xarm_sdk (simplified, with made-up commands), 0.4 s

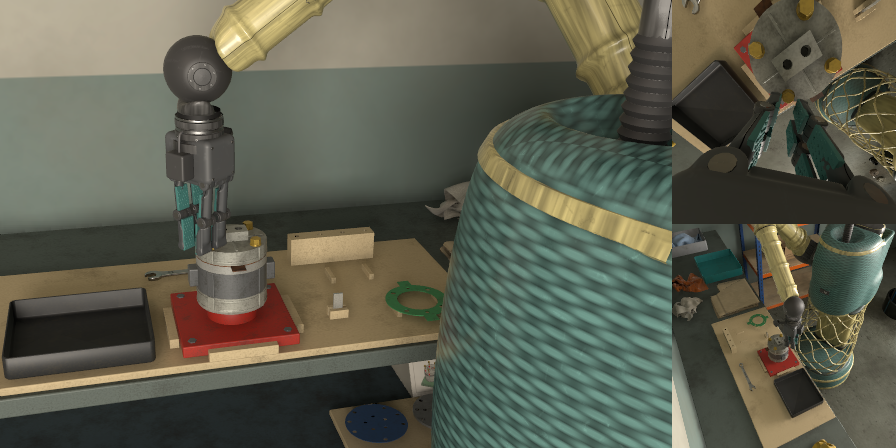R 621 60 185, 0 1 -100, -98 -19 0, 19. Base. Camera -247 658 642, 66 -65 -38, -69 -72 3
arm.set_servo_cartesian([621.3, 59.8, 184.6, -180.0, 0.3, -78.8])
arm.set_gripper_position(146)
base.move(0.0, 0.0, 0.0)

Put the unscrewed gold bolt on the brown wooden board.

arm.set_servo_cartesian([633.0, 59.7, 186.0, -180.1, 0.4, -110.2])
arm.set_gripper_position(56)
